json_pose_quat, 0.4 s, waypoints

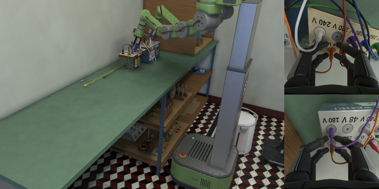R 696 -378 167, 29 2 -96, -1 100 2, 14, tips 18 -15 146, 18 15 146, -18 16 146, -18 -16 146. L 693 -70 163, 28 11 -95, -26 96 4, 18, tips 18 19 145, 18 -16 146, -18 -15 146, -18 15 146. Base. Camera -301 1691 742, 41 -80 -44, -88 -47 3
{"right": {"position": [0.696, -0.378, 0.167], "rotation": [0.146, -0.005, 0.989, 0.009], "gripper": 0.014, "thumb": [0.018, -0.015, 0.146], "index": [0.018, 0.015, 0.146], "middle": [-0.018, 0.016, 0.146], "ring": [-0.018, -0.016, 0.146]}, "left": {"position": [0.693, -0.070, 0.163], "rotation": [0.147, -0.129, 0.980, 0.039], "gripper": 0.018, "thumb": [0.018, 0.019, 0.145], "index": [0.018, -0.016, 0.146], "middle": [-0.018, -0.015, 0.146], "ring": [-0.018, 0.015, 0.146]}, "base": [0.000, 0.000, 0.000]}

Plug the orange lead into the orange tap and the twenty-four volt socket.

{"left": {"position": [0.693, -0.070, 0.162], "rotation": [0.147, -0.129, 0.980, 0.038], "gripper": 0.017, "thumb": [0.018, 0.018, 0.146], "middle": [-0.018, -0.016, 0.146], "ring": [-0.018, 0.016, 0.146]}}
